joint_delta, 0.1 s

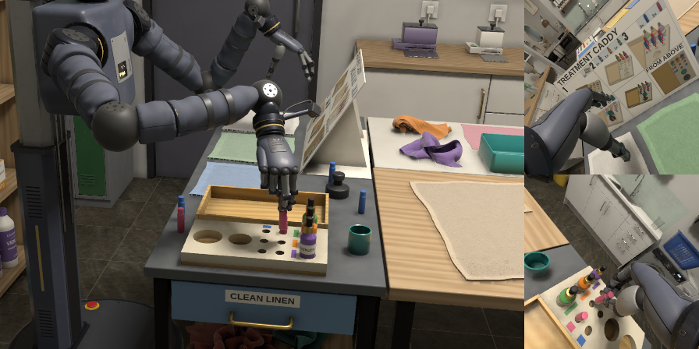R joints 68 56 -67 94 38 -104 97, 580 -426 119, 3 -6 -100, 37 -93 7, 5, tips 15 36 124, 24 55 126, 7 57 126, -10 42 56, -22 42 51. L joints 40 28 -2 116 32 -115 15, 531 302 200, 0 0 -100, -100 0 0, 96, tips 15 12 123, 21 -106 124, 4 -106 125, -12 -107 122, -28 -104 102. Torso joints 704. Base. Camera 656 -1675 689, -9 92 -38, 99 11 4

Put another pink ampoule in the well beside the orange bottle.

R479499496497489518513495t501511496i499494498m500493497r500500500l501500500 L500500500500500500500500 B500500500
